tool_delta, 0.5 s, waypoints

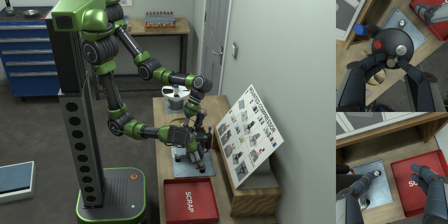R 165 1036 1051, 50 87 -6, -12 0 -99, 82, tips 0 -50 146, 12 48 147, -12 49 147. L 135 981 1222, 9 100 1, -77 7 -63, 27, tips 0 22 144, 12 -22 146, -12 -22 146. Base. Camera 2017, 0 59 81, 100 -1 0

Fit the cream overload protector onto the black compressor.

R503497498500500500501t500500500i500500500m500500500 L494494483500500499510t500507502i500496501m500497500 B500500500
